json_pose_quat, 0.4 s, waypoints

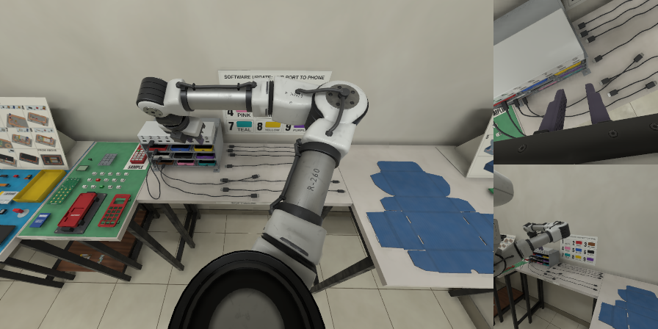R 707 171 223, 43 -10 -90, -26 -97 -1, 30. Base. Head 0 49. Camera 248 0 620, 66 0 -75, 0 -100 0
{"arm": {"position": [0.707, 0.171, 0.223], "rotation": [0.024, 0.966, -0.127, 0.225], "gripper": 0.030}, "base": [0.000, 0.000, 0.000], "head": [-0.002, 0.850]}

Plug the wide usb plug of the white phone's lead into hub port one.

{"arm": {"position": [0.709, 0.060, 0.194], "rotation": [0.058, 0.937, -0.273, 0.210]}, "head": [-0.004, 0.850]}
